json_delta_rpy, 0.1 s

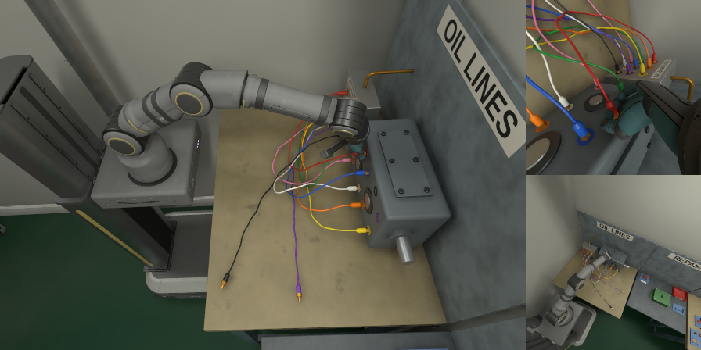R 655 -56 159, 49 -29 -82, -1 94 -34, 1, tips 18 31 89, 16 50 92, 5 38 52. Base. Camera 431 -516 810, -5 54 -84, 100 -1 -7

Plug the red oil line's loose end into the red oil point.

{"arm": {"position": {"x": -1.9, "y": 1.3, "z": -0.9}, "grip": 0.02, "thumb": {"thumb_x": 1.3, "thumb_y": -1.0, "thumb_z": 0.0}, "index": {"index_x": 0.5, "index_y": 2.0, "index_z": 0.1}}, "base": {"forward": 0.5, "left": 0.0, "turn_left": 0.0}}
